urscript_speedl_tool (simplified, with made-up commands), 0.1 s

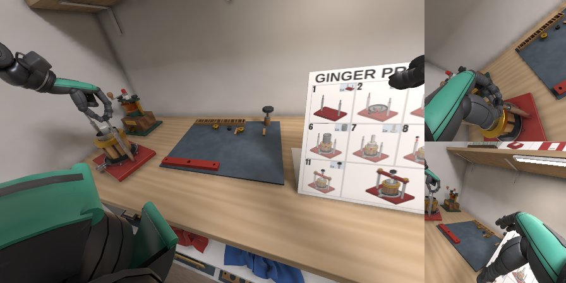R 191 92 99, -48 77 42, -13 -54 83, 96, tips 15 -12 123, 21 106 124, 4 106 125, -13 107 122, -28 104 102. L -381 137 418, -2 100 7, -31 6 -95, 10, tips 15 -36 123, 24 -61 124, 6 -61 124, -10 -43 56, -22 -42 51. Base. Head 46 26. Camera 364, -10 57 81, 99 17 0

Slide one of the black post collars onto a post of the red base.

right: speedl(in_tool([0.000, 0.000, 0.000, 0.00, 0.00, 0.00]), a=5)
right: rq_move(0)
right: set_thumb([0.000, 0.000, 0.000])
right: set_index([0.000, 0.000, 0.000])
right: set_middle([0.000, 0.000, 0.000])
right: set_ring([0.000, 0.000, 0.000])
right: set_little([0.000, 0.000, 0.000])
left: speedl(in_tool([0.001, 0.002, 0.037, 0.00, 0.00, 0.00]), a=5)
left: rq_move(255)
left: set_thumb([0.000, 0.000, 0.000])
left: set_index([0.000, 0.000, 0.000])
left: set_middle([0.000, 0.000, 0.000])
left: set_ring([0.000, 0.000, 0.000])
left: set_little([0.000, 0.000, 0.000])
set_base([0.000, 0.000, 0.00])
set_head([0.00, 0.00])
